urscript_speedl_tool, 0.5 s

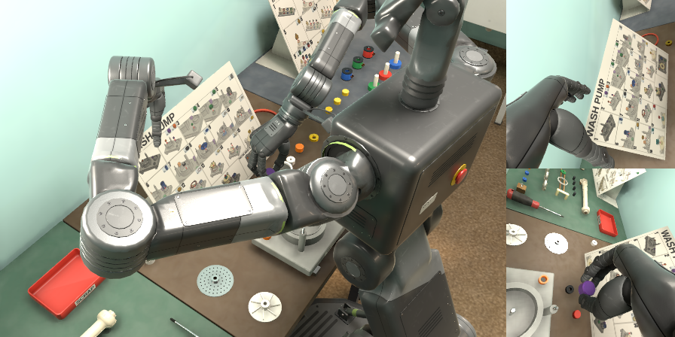R 44 906 854, -1 100 -4, -87 -3 -50, 15, tips 15 31 124, 25 60 126, 6 61 125, -10 43 56, -22 42 51. L -193 744 843, 0 100 1, 8 1 -100, 96, tips 15 12 123, 21 -106 124, 4 -106 125, -13 -107 122, -28 -104 102. Base. Camera 1927, 0 72 69, 100 -1 0

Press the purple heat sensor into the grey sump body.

speedl(in_tool([0.001, 0.000, 0.000, 0.00, 0.00, 0.00]), a=5) # right
rq_move(253) # right
set_thumb([0.000, 0.000, 0.000]) # right
set_index([0.000, 0.000, 0.000]) # right
set_middle([0.000, 0.000, 0.000]) # right
set_ring([0.000, 0.000, 0.000]) # right
set_little([0.000, 0.000, 0.000]) # right
speedl(in_tool([0.001, 0.001, 0.000, 0.00, 0.00, 0.00]), a=5) # left
rq_move(0) # left
set_thumb([0.000, 0.000, 0.000]) # left
set_index([0.000, 0.000, 0.000]) # left
set_middle([0.000, 0.000, 0.000]) # left
set_ring([0.000, 0.000, 0.000]) # left
set_little([0.000, 0.000, 0.000]) # left
set_base([-0.033, 0.013, -0.525])
